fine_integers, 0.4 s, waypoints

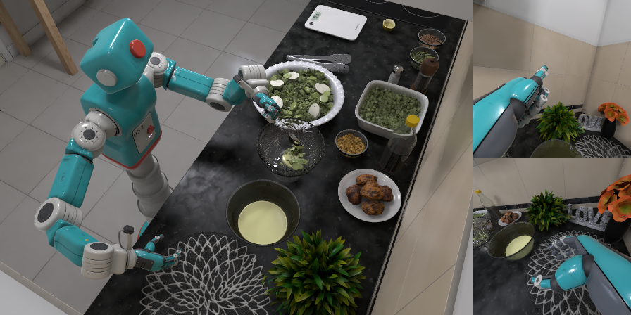R 385 -286 1100, 0 86 -50, 97 -13 -23, 41, tips 10 6 82, 14 56 82, 3 56 82, -8 56 81, -18 58 72. L 470 20 1240, 18 -94 -29, -93 -7 -36, 0, tips 36 -66 51, 15 -31 37, 3 -30 35, -8 -28 32, -20 -28 31. Camera 719 -502 1936, -31 49 -82, 88 48 -4
38485,-28564,110046,-17448,-13334,-7688,4092,988,556,8195,1383,5632,8233,272,5644,8237,-827,5617,8058,-1793,5812,7225,47045,1984,124031,13687,-16631,13966,0,3567,-6634,5148,1522,-3135,3743,318,-3005,3529,-844,-2829,3158,-1956,-2788,3064

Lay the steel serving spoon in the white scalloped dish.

38489,-28569,110038,-17447,-13334,-7688,4127,990,514,8183,1412,5547,8270,274,5647,8234,-805,5613,8057,-1790,5810,7226,47040,1987,124041,13699,-16662,13955,0,3560,-6641,5145,1542,-3386,3616,318,-3269,3415,-857,-3093,3013,-1973,-2936,2961
